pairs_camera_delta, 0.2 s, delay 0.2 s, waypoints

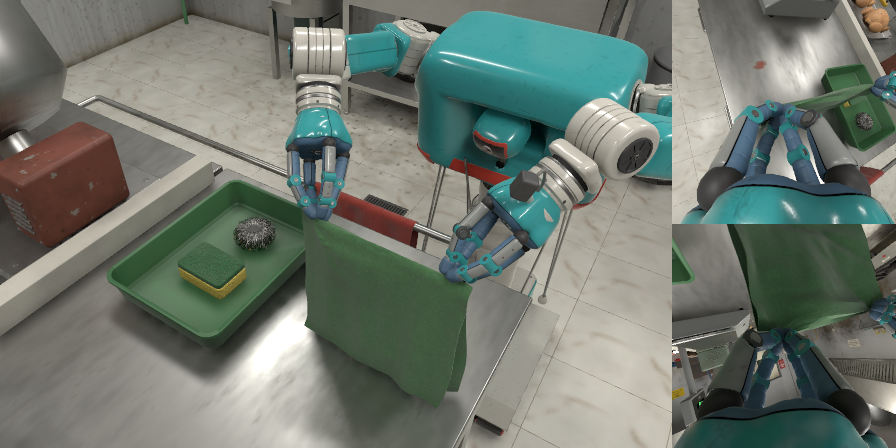R -21 -19 706, 2 98 -21, 39 -20 -90, 0, tips 0 -7 124, 5 0 127, 0 5 124, -7 0 124. L 133 49 629, -74 65 16, -66 -65 -37, 1, tips 0 6 125, 9 0 124, 0 -8 125, -1 0 126. Camera 672, 0 -76 -65

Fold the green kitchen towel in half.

R: position x=+16 y=+13 z=+29 rotation rx=+0.4 ry=+0.1 rz=-0.2 thumb thumb_x=+0 thumb_y=+23 thumb_z=-17 index index_x=-37 index_y=+0 index_z=-31 middle middle_x=+0 middle_y=-33 middle_z=-28 ring ring_x=+33 ring_y=+0 ring_z=-27 | L: position x=+16 y=+13 z=+29 rotation rx=+0.7 ry=+0.1 rz=-0.2 grip=-1 thumb thumb_x=+0 thumb_y=-27 thumb_z=-19 index index_x=-33 index_y=+0 index_z=-26 middle middle_x=+0 middle_y=+35 middle_z=-28 ring ring_x=+37 ring_y=+0 ring_z=-30
